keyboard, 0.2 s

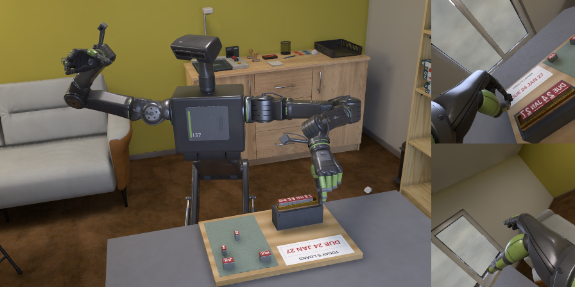R -405 294 1283, 49 2 -87, -85 -22 -48, 96, tips 15 -12 123, 21 106 124, 4 106 125, -13 107 122, -28 104 102. L 273 691 1074, 2 96 -28, -6 28 96, 5, tips 15 -31 124, 16 -60 124, 7 -44 63, -10 -41 57, -22 -41 52. Base. Camera 820, -3 42 91, 100 6 0

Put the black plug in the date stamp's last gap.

L> a2 r9 w29 k3 q5 j1 x5
